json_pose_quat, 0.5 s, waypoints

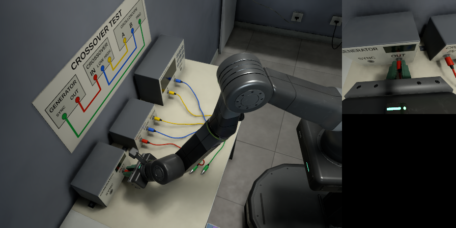R 789 94 49, 72 -24 -65, -32 -95 0, 13. Camera 522 497 938, 12 -59 -80, -99 -8 -9
{"arm": {"position": [0.789, 0.094, 0.049], "rotation": [0.067, 0.897, -0.147, 0.412], "gripper": 0.013}}

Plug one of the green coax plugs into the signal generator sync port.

{"arm": {"position": [0.788, 0.094, 0.051], "rotation": [0.066, 0.897, -0.143, 0.413], "gripper": 0.029}}
